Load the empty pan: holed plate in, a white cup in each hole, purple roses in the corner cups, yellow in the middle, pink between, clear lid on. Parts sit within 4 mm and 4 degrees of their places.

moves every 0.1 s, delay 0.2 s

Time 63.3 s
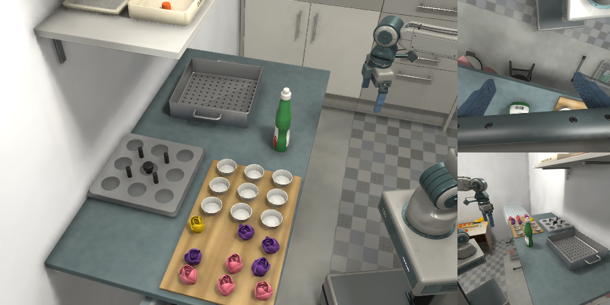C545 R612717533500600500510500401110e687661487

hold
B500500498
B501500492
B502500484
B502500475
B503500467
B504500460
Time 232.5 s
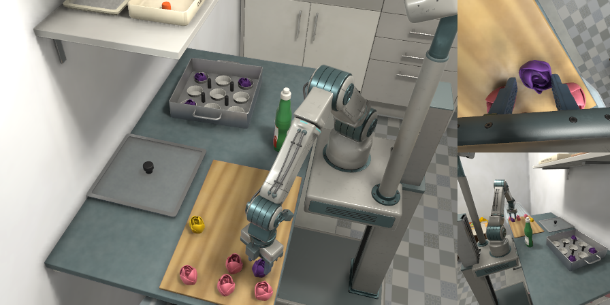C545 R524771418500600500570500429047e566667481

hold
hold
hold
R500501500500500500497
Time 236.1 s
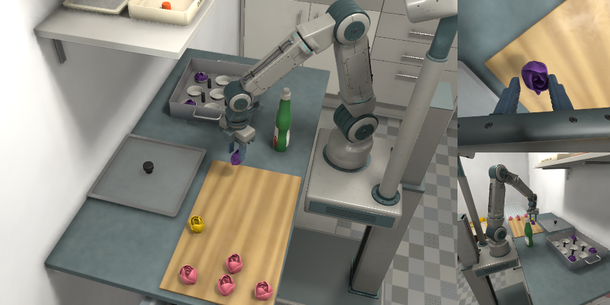C545 R508753509500600499570500429038e580645526

R498500556
R499500555
R500500555
R500499556
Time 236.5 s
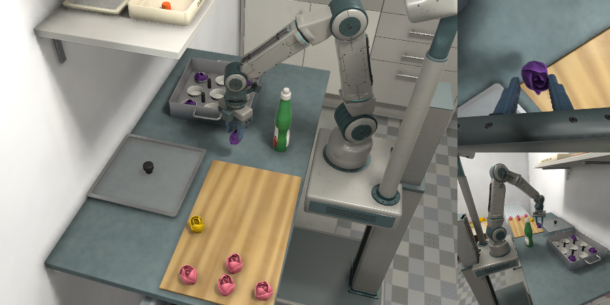C545 R507753533500600500570500429038e580645531

R501500556e490503508
R502500555
R502500554
R503500555
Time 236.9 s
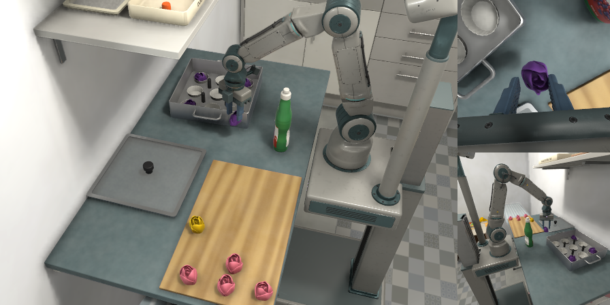C545 R507753557500600500570500429038e578646535

R503499550
R502499540
R501500523
hold
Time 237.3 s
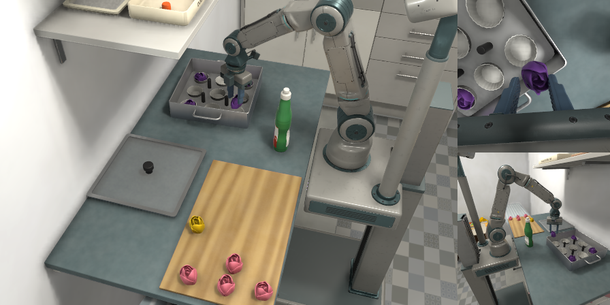C545 R508753579500600499570500429038e572648541

R500500500
hold
hold
hold
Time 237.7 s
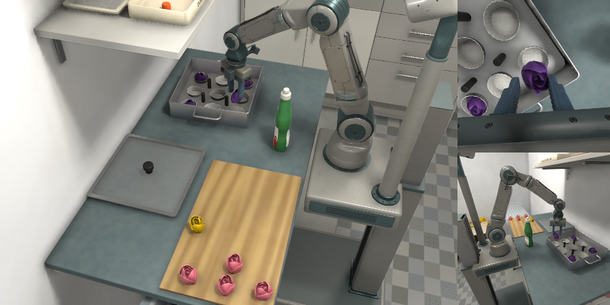C545 R508753585500600500570500429038e571649543

R500513500
R500526500
R500535500
R499535500
R500530500
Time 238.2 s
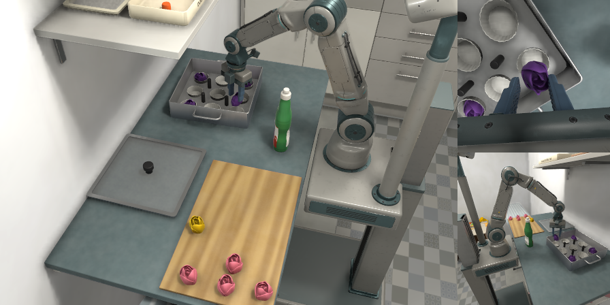C545 R508758585500600500570500429038e568650544

R500522500
R500513500
R500506500500500500518
hold
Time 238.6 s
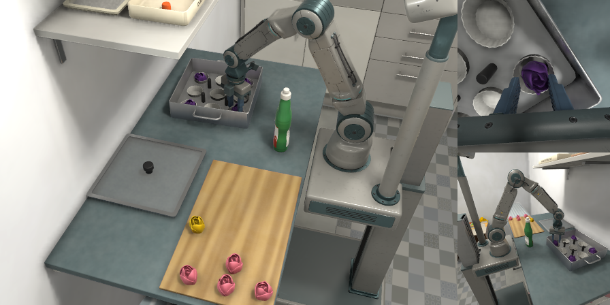C545 R508771585500600500570500429038e561654546

hold
hold
R501497500
R501483500
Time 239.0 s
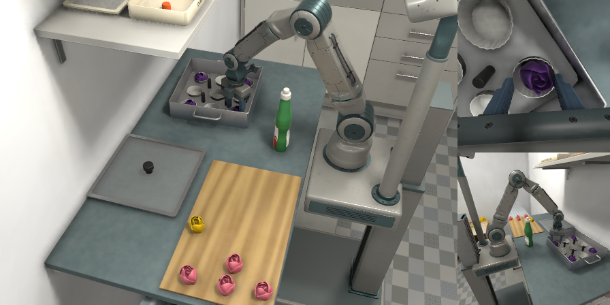C545 R508773585500600500570500429056e560654547

R500468498
R497461487
R494465473
R491479459
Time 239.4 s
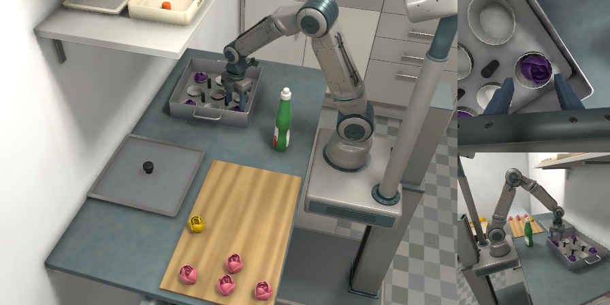C545 R508764585500600500570500429056e564652545

R489493450500500500503
R488500446
R487500445
R488500445
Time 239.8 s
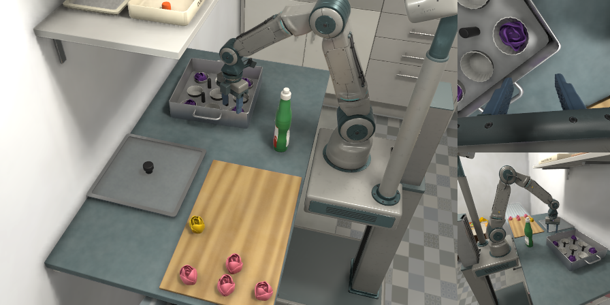C545 R504756566500600500570500429059e571648538

R488500445
R488500445e496501482
R488500445
R488500445
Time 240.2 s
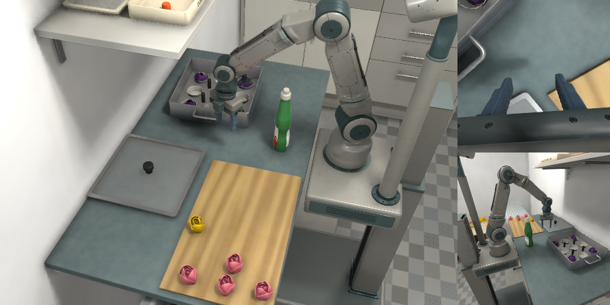C545 R499756543500600500570500429059e571648532

R488500446
R488500446
R488500445
R487500445
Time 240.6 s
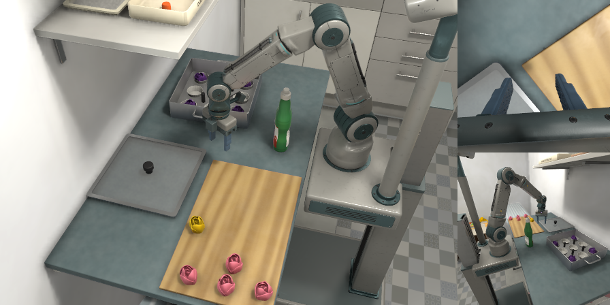C545 R494756520500600501570500429059e569649525

R488501445
R488502445
R488502446
R488504446e486515473
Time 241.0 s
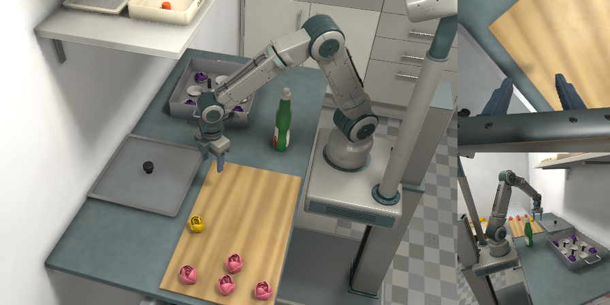C545 R489757496500600501570500429059e563652517

R488507446
R488511446
R488513449
R490514454
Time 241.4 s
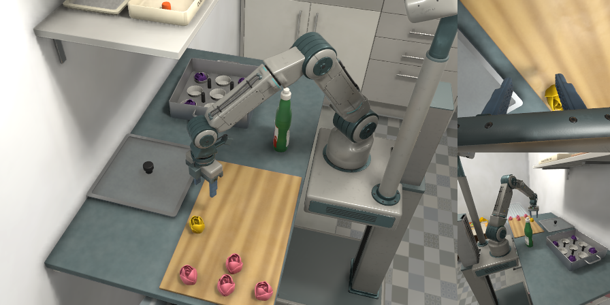C545 R484759472500600501570500429059e557659506

R492512462
R495507478
R498502493
hold
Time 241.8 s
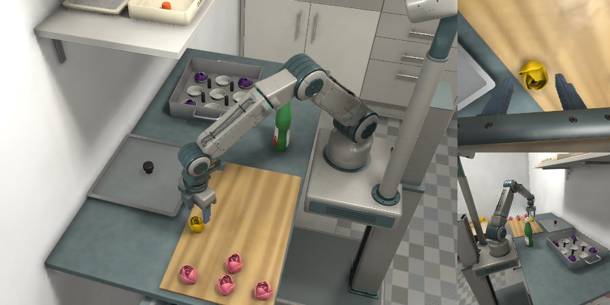C545 R480765454500600501570500429059e550668495

hold
hold
hold
R498507501500500500497
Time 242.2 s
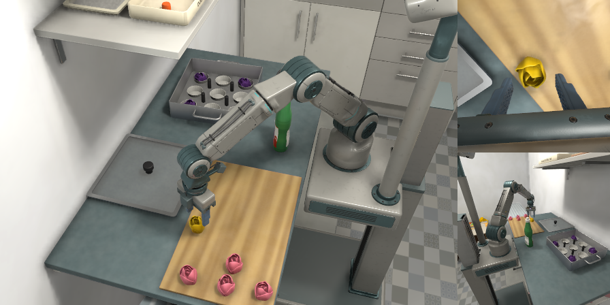C545 R480765454500600500570500429059e550669494

R495514502500500500496
R496516502
R498513501499500500497
R500509500
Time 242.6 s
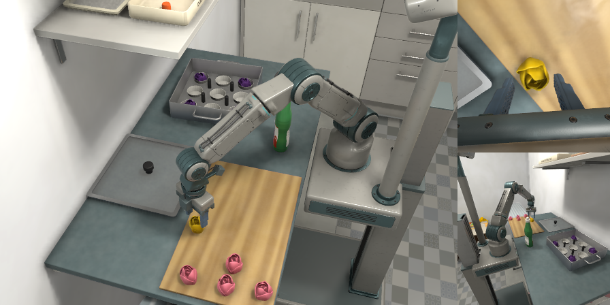C545 R479768454500600500570500429055e548671494

R500505500500500500497
R500502500
R500501501500500500497
hold
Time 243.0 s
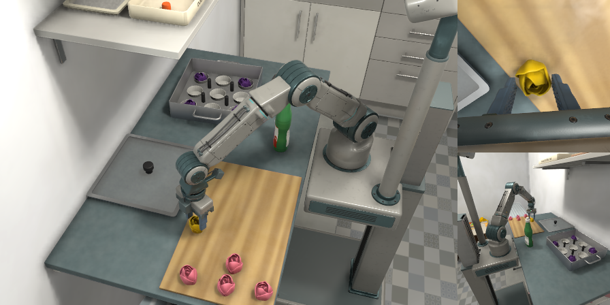C545 R478772454500600500570500429049e547672493

hold
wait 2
R499501500500500500497
R499501500500500500496
hold
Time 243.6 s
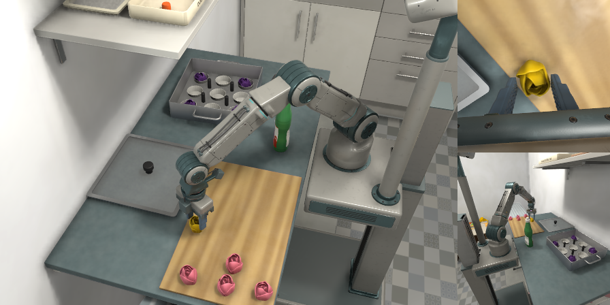C545 R479772454500600500570499429047e547672493

hold
hold
R500501500501500501497
R500501500500500501496
R500501500500500500500
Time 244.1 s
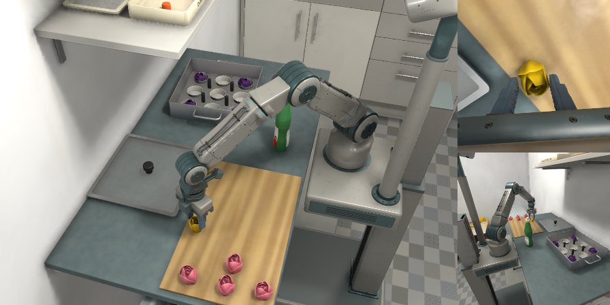C545 R478772454501600500570499429043e546672493

hold
hold
hold
R500498501
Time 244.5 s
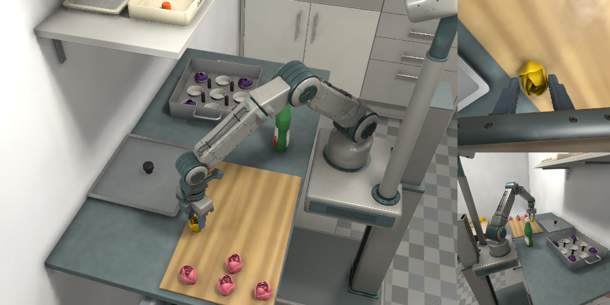C545 R478772454500600500570500429040e546672493

R500486501
R500471504
R502462516
R503462531
R504471544
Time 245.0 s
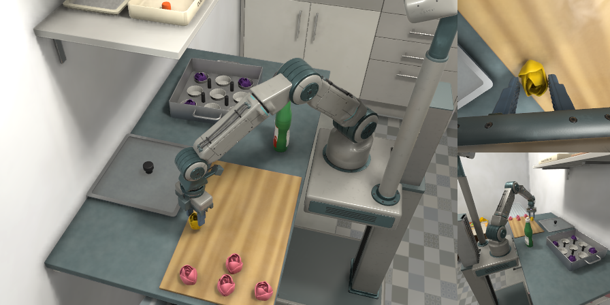C545 R478766455500600500570500429040e548670495

R505482551e515480523
R505492554
R504497555
R504499557
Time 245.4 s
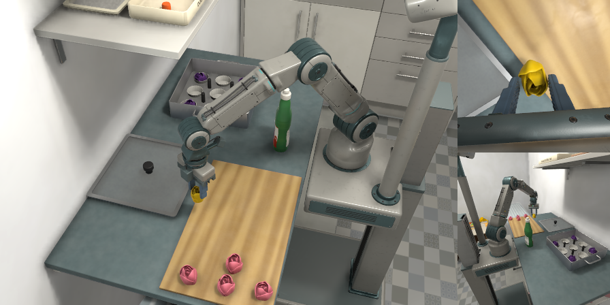C545 R480754472500600500570500429040e555661504

R504499557
R505499556
R505500555
R505500556
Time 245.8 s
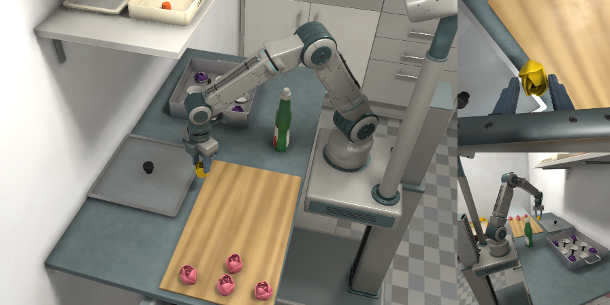C545 R481753495500600500570500429040e559655515

R505500556
R504500556
R504500556
R505499555
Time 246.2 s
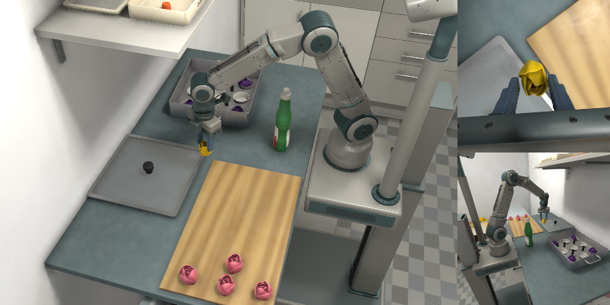C545 R483753519500600499570500429040e561653524

R505499555
R505500556
R504500556e496503514
R504500556
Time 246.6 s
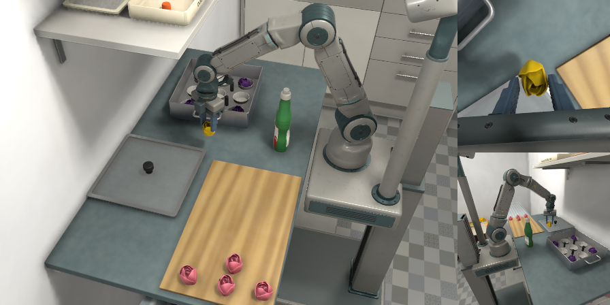C545 R485753543500600499570500429040e562652532

R505500555501500500500
R505500556
R505500556
R504499555
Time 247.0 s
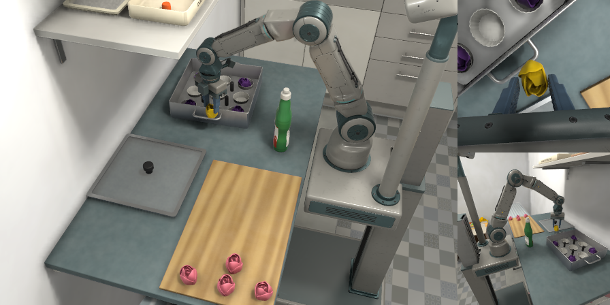C545 R486753567500600500570500429040e560653539

R504500555
R504500556
R505500555
R504500549
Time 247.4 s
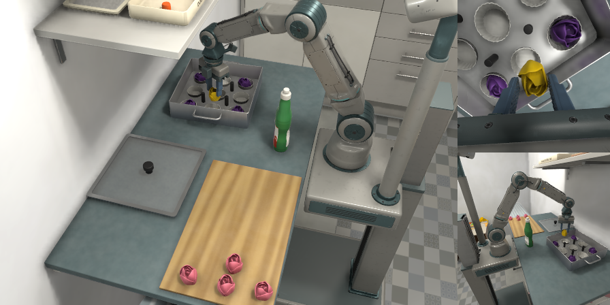C545 R488753591500600500570500429040e556657548

R504499540
R502499523
hold
hold
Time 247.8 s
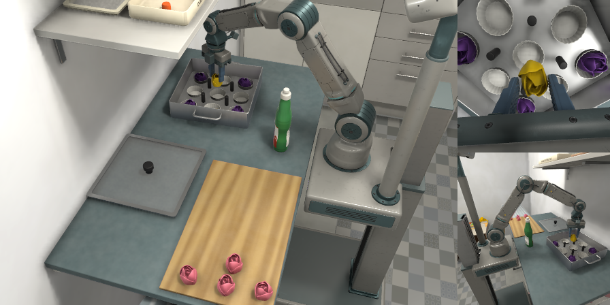C545 R490753612500600499570500429040e553662558

R500500499
hold
hold
R500513500
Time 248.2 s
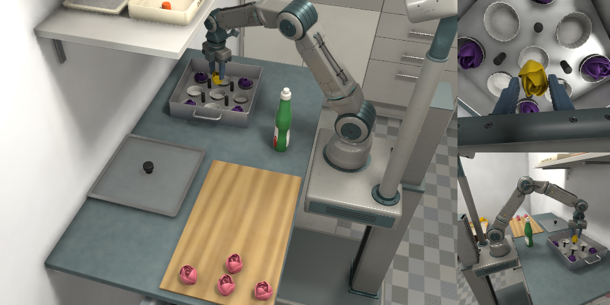C545 R490753613500600500570500429040e552662559

R500527500
R500536501e487510503
R500536501
R500531499
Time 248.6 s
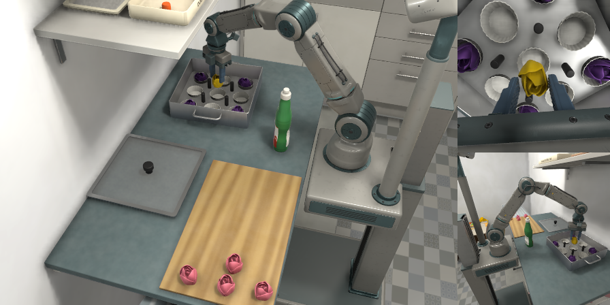C545 R490758613500600500570500429040e551664560

R500523500
R500513500
R500506500500500500516
hold
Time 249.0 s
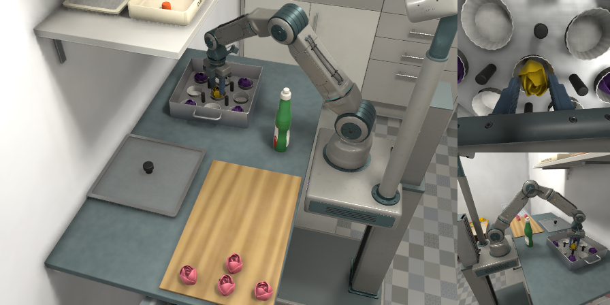C545 R490772614500600500570500429040e546668562

hold
hold
R500497500
R500483500
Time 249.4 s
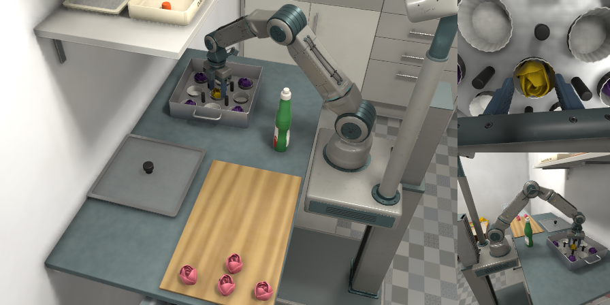C545 R490773614500600500570500429056e546669562

R500469497
R502464483
R503470466500500500503
R504482453
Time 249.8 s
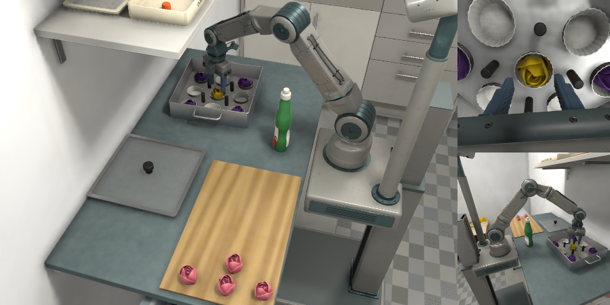C545 R490765613500600500570500429056e548666561

R504493448
R504499446
R504501445
R505500445
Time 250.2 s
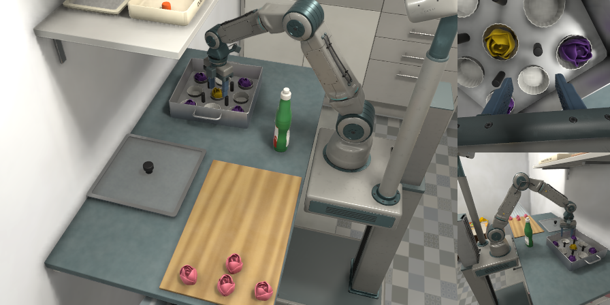C545 R492758593500600500570500429059e555657551

R505500445
R504500445
R504500446
R504500446
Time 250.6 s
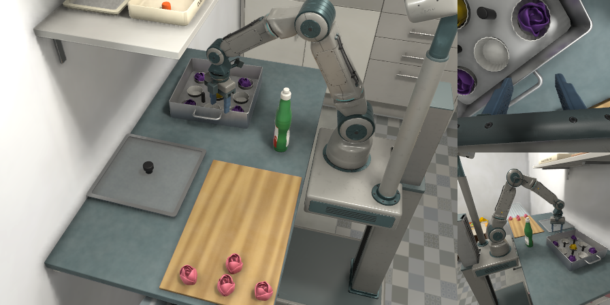C545 R494758569500600500570500429059e562652541

R505500445e511495480
R505500445
R504500445
R504500446
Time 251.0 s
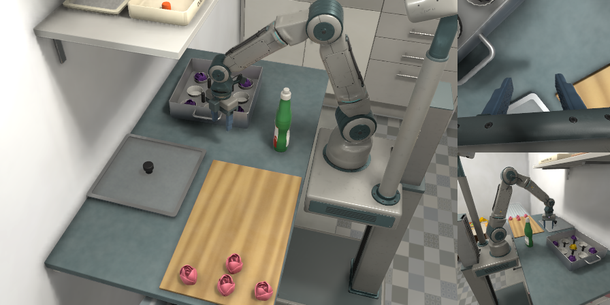C545 R496758546500600500570500429059e567649533

R504500446
R505500445
R505500445499500500500
R504500445
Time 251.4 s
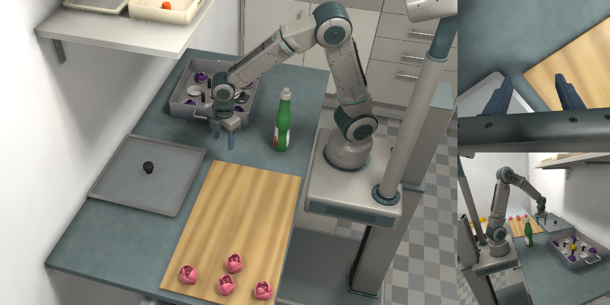C545 R498758522500600501570500429059e570648526

R504501446
R504501445
R504501445
R504502446
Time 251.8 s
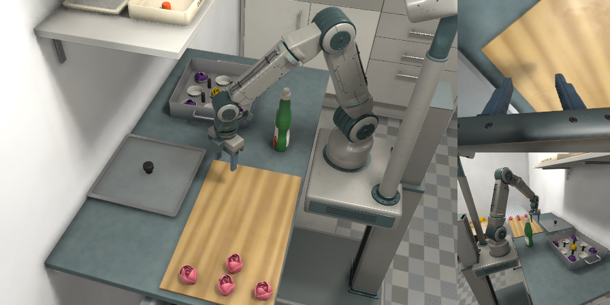C545 R500758499500600500570500429059e570649520

R505503446
R505504445e494509475
R504505445e494510473
R504505445
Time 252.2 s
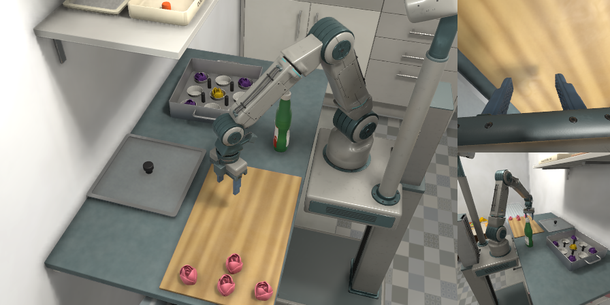C545 R502759476500600500570500429059e568651512

R504505446
R505505447
R505505446
R505505445
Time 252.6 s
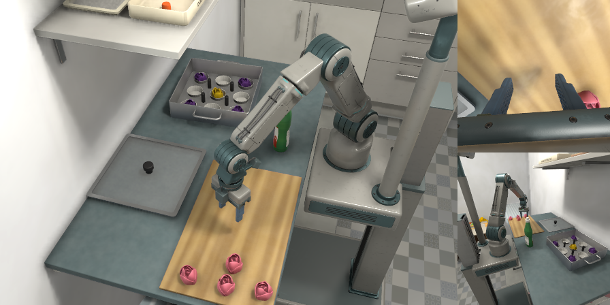C545 R504762452500600500570500429059e565657500

R504505447
R504505452
R503503461
R502502477
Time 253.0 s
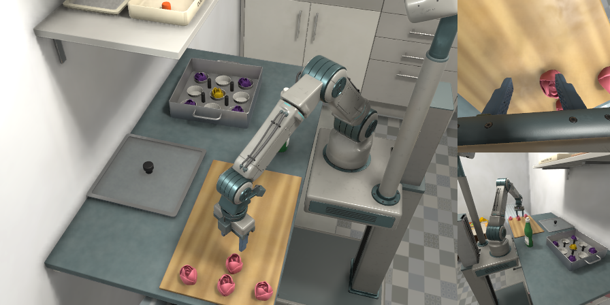C545 R506764429500600501570500429059e562664488

hold
hold
R500499501
R500501500500500500497
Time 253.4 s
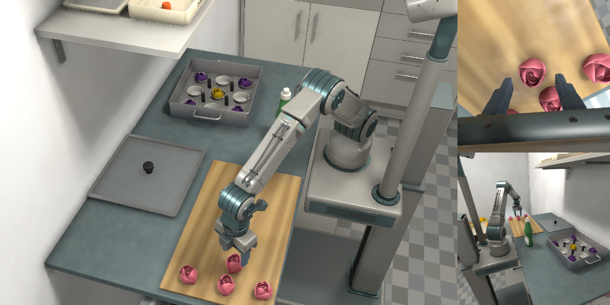C545 R507765421500600500570500429059e560669481

R498507500500500500496
R497513499
R497515499500500500497
R498513499
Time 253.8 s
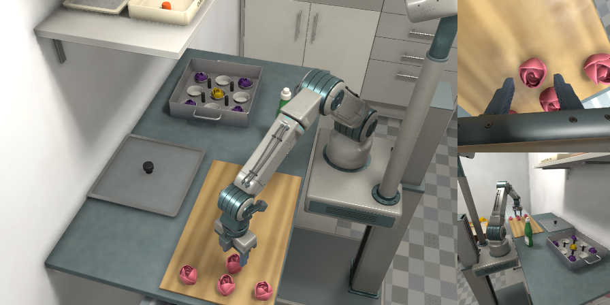C545 R507767421500600500570500429055e560670481

R499509500499500500497
R500505501
R500502501500500500497
hold
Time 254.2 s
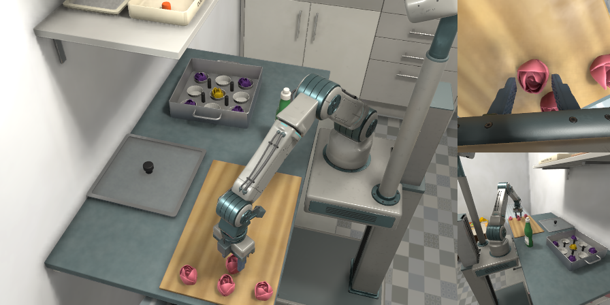C545 R506772421500600500570499429049e558672480

R500501500
R500501500500500500497
hold
hold
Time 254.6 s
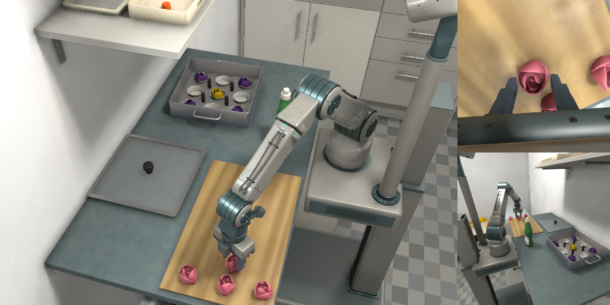C545 R506772421500600500570500429045e558672480

hold
R500501500500500500497
R500501500500500500509
R500501500500500500497
hold
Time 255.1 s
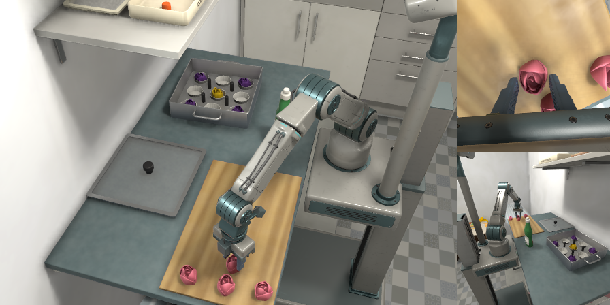C545 R506772421500600500570499429043e558672480

hold
hold
hold
hold
hold
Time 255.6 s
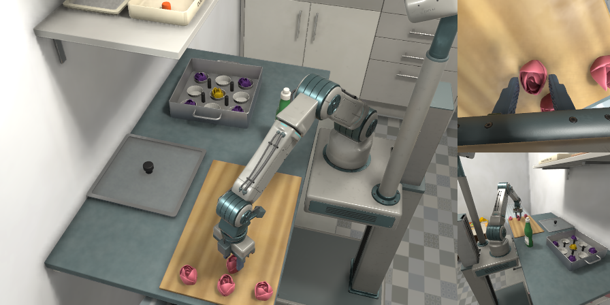C545 R506772421500600500570499429041e558672480

hold
R500498501
R500486501
R500471503
R500461514
R499460527e514477521
R498470540
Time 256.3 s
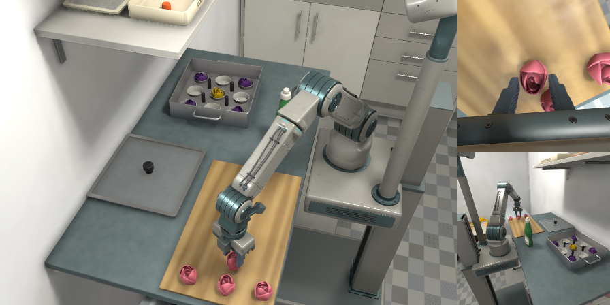C545 R506766421500600500570500429041e559670482

R499482549
R498493554
R497498556
R497500555
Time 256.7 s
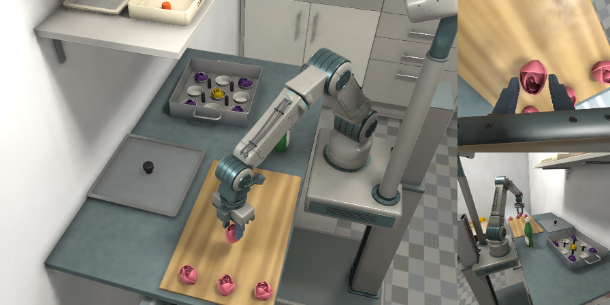C545 R505753437500600499570500429041e565660493

R498500555
R498500556
R498499556
R498499556
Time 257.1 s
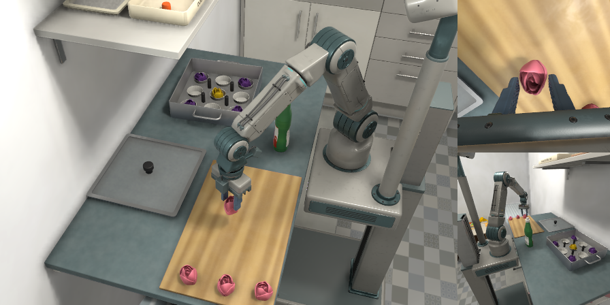C545 R504753460500600499570499429041e569653505

R497500555
R498500555
R498500555
R497499556
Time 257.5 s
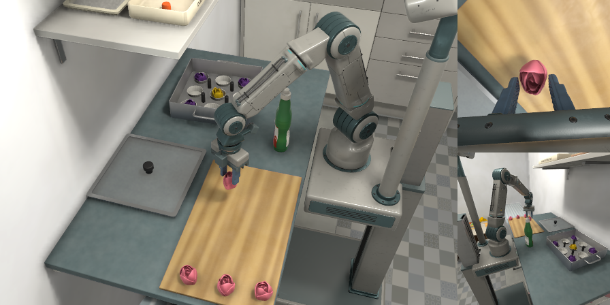C545 R503753484500600499570499429041e572649515

R497500556501500500500
R498500555
R498500555
R498499555
